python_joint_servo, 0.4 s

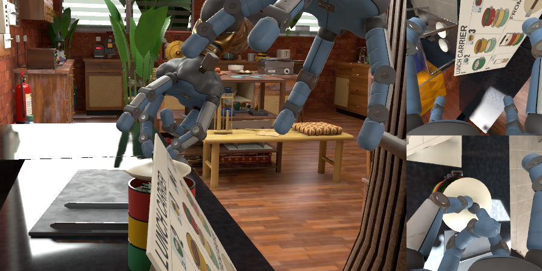R joints -15 37 -66 81 14 -68 117, 554 392 213, 38 41 -83, 80 -59 8, 16, tips 0 -17 178, 109 0 179, 0 19 180, 26 0 113. L joints 106 108 -136 127 14 -30 136, 413 702 355, 54 29 -79, -27 -83 -49, 195, tips 0 110 179, 110 0 179, 0 -110 179, -110 0 179. Torso joints 603. Camera 509 1239 404, -3 -98 -19, -100 3 2
right.servo_j([-0.258, 0.650, -1.146, 1.406, 0.253, -1.182, 2.048])
right.gripper.move(0.016)
right.move_thumb(0.000, -0.017, 0.178)
right.move_index(0.109, 0.000, 0.179)
right.move_middle(0.000, 0.019, 0.180)
right.move_ring(0.026, 0.000, 0.113)
left.servo_j([1.856, 1.885, -2.370, 2.213, 0.243, -0.532, 2.381])
left.gripper.move(0.195)
left.move_thumb(0.000, 0.110, 0.179)
left.move_index(0.110, 0.000, 0.179)
left.move_middle(0.000, -0.110, 0.179)
left.move_ring(-0.110, 0.000, 0.179)
torso.move(0.603)

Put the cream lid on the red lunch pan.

right.servo_j([-0.266, 0.641, -1.140, 1.390, 0.255, -1.162, 2.049])
right.gripper.move(0.002)
right.move_thumb(0.000, -0.011, 0.175)
right.move_middle(0.000, 0.008, 0.174)
